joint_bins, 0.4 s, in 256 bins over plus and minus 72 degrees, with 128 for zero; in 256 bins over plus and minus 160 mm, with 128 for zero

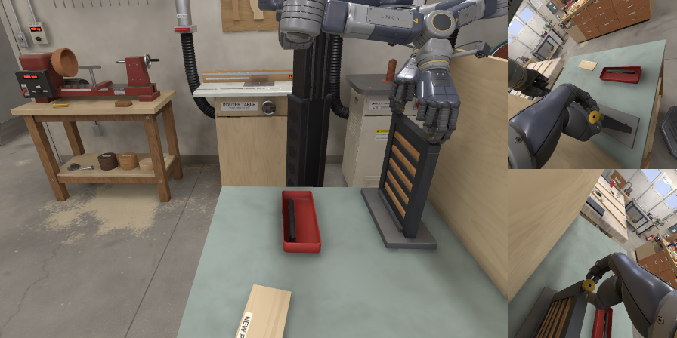R joints 27 100 -99 88 63 -86 99, 574 -150 314, 0 0 -100, 82 -58 0, 19, tips 14 28 124, 24 62 125, 6 61 125, -10 42 56, -22 42 51. L joints 28 103 -96 111 90 -43 15, 380 -42 313, 0 0 -100, -33 95 0, 19, tips 15 -27 124, 24 -60 125, 6 -62 126, -10 -43 56, -22 -41 51. Torso joints 691. Base. Camera 974 -790 578, -80 37 -47, 44 90 -3

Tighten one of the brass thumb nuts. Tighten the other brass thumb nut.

143 128 130 137 128 156 91 71 125 115 131 129 137 130 128 135 130 128 128 128 128 128 128 121 128 130 138 91 107 199 70 129 140 130 128 119 130 128 119 131 128 128 128 128 128 128 128 128 128 128
